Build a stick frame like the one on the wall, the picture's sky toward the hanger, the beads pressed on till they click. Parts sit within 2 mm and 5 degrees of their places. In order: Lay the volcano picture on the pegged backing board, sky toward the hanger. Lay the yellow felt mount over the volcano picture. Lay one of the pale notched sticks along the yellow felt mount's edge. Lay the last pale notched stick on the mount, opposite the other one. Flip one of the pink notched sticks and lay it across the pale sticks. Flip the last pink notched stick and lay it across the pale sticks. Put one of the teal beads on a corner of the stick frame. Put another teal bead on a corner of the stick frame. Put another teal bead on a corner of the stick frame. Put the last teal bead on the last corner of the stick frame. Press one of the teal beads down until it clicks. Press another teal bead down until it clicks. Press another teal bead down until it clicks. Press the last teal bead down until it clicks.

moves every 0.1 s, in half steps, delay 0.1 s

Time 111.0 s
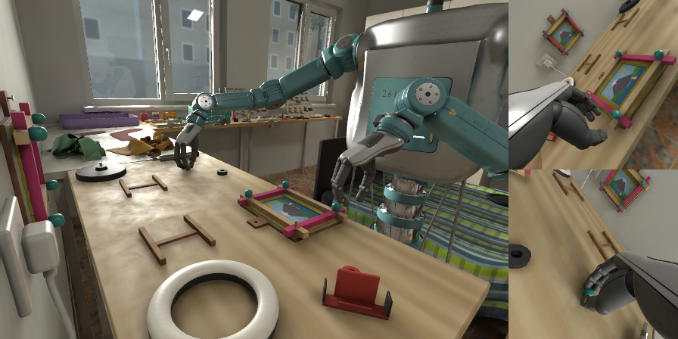C517 R446566463500600500451500413012t515532625i524558626m507560625e518508517 L552551372499600501594501534026t515473624i524432626m506432625e638535362

Rt501509497i499496498m500498498 L552484432
R500498500t501511497i499495498m499496498 L541486445498500499500
R500490500m499495498 L530492461
R500478500t501508498 L519494474
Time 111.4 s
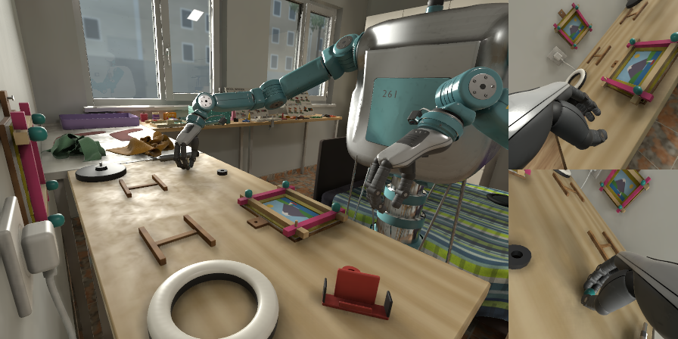C517 R446565463500600500451500413008t516536624i523556624m506561625e518507518 L563548358499600500594501534026t515474624i523432626m506432625e651530352

R500466500t500507498m500493497 L510496485
R500460500i500499500
R497464501
R500472500
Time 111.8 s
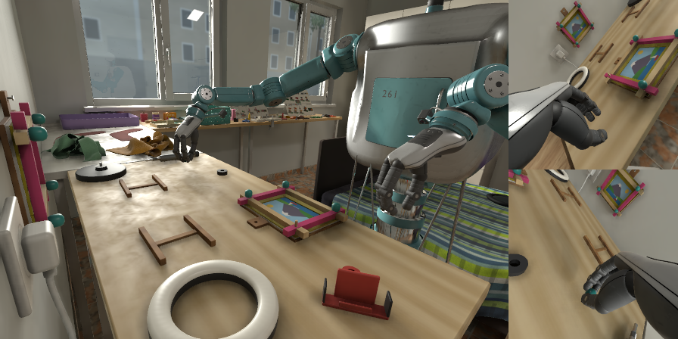C517 R446558463500600500451500413007t516536624i523555624m506561625e517505520 L564548356499600500594501534026t515474624i523432626m506432625e653529351

R500484500
hold
hold
Rt498507498m500492497
